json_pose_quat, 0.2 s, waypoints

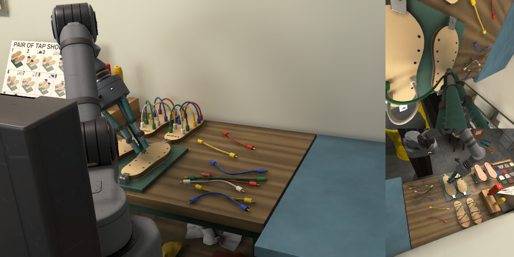R 510 187 72, -4 -54 -84, 81 -51 29, 13. Base. Camera -457 -472 598, 82 42 -39, 43 -90 -6
{"arm": {"position": [0.510, 0.187, 0.072], "rotation": [0.243, 0.856, 0.431, -0.147], "gripper": 0.013}, "base": [0.000, 0.000, 0.000]}

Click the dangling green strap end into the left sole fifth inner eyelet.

{"arm": {"position": [0.502, 0.200, 0.077], "rotation": [0.141, 0.887, 0.431, -0.083], "gripper": 0.000}}
